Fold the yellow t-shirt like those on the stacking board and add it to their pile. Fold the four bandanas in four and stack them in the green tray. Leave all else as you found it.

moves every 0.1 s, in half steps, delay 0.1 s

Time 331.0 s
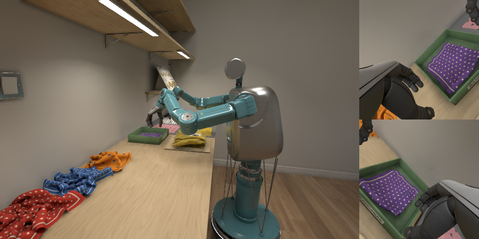C513 R471575580506600495400507506046t515516624i521577626m504577625e544553624 L459575523509600502594493467046t515483624i521423625m504423625e509554454

B500552500
B500557501
B500562501
B500566500
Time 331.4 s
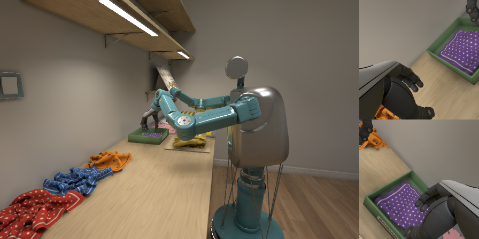C513 R466575557506600495400507506046t515516624i521577626m504577625e539553602 L455575501509600502594493467046t515483624i521423625m504423625e504554432

B500568500
B500569501
B500569501
B500567501
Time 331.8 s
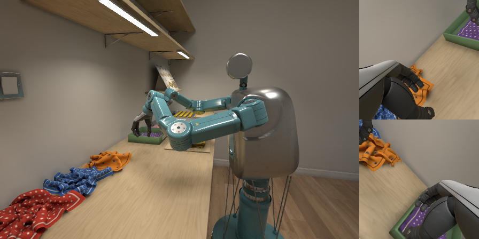C513 R460575528506600495400507506046t515516624i521577626m504577625e533553573 L449575472509600502594493467046t515483624i521423625m504423625e498554402

B500565501
B500562501
B500557500
R500500500 B500551500
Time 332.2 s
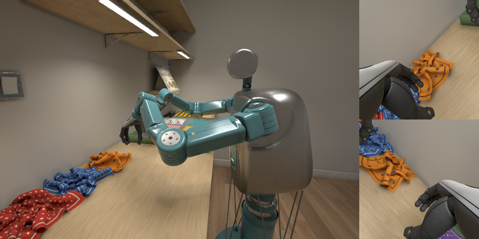C513 R454575499506600495400507505046t515516624i521577626m504577625e527553545 L443575443509600503594493467046t515483624i521423625m504423625e493554374

B500545500
B500538501
B500530501
B500521500
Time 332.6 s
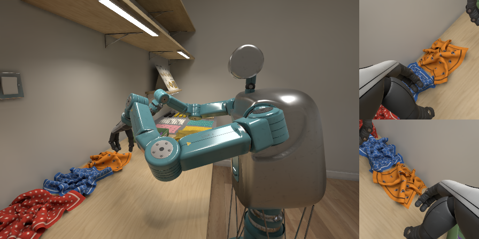C513 R450575479506600495400507505046t515516624i521577626m504577625e523553524 L439575422509600503594493467046t515483624i521423625m504423625e489554354

B500512500
hold
hold
R493502504t500499500m500501500 B500500500
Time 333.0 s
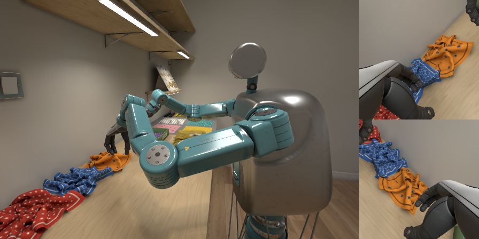C513 R449575472506600495400507505046t515516624i521577626m504577625e521553518 L438575416509600503594493467046t515483624i521423625m504423625e488554347

R484502508501498502500t500498500i500502500m500503500
R471504511
R461508517501496502500
R450514521501496504500
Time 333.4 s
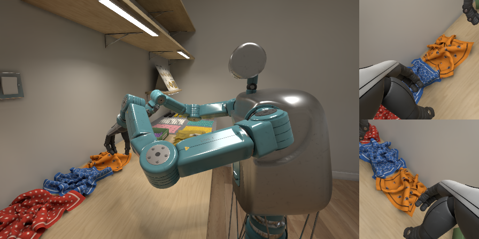C513 R445575474505600496400506504049t515515624i521579626m504579625e521553518 L438575416509600503594493467046t515483624i521423625m504423625e488554347

R443520523503494507500
R441526523504494507500
R443532523504494507500
R446540520504494507500
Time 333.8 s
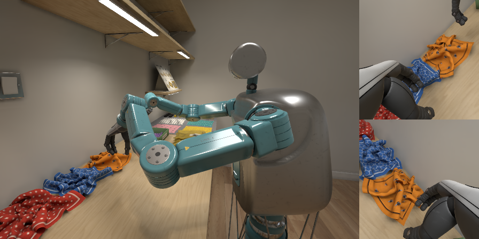C513 R434579479502600497400502500050t515515624i521579626m504580625e518552514 L438575416509600503594493467046t515483624i521423625m504423625e488554347

R451546517504494507500
R458554513503494507500
R467558511
R476556507
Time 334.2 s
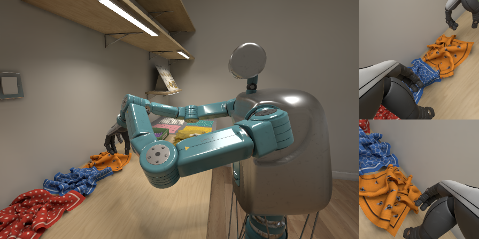C513 R424589482498600500400498496050t515515624i521579626m504580625e516553508 L438575416509600503594493467046t515483624i521423625m504423625e488554347

R483548502
R489538502
R494526501
hold
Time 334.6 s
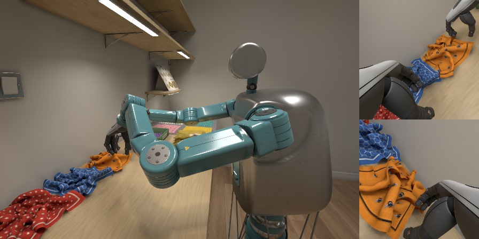C513 R420599483498600500400498496050t515515624i521579626m504580625e515556503 L438575416509600503594493467046t515483624i521423625m504423625e488554347

hold
R500500500
hold
hold
R500504500500498500500
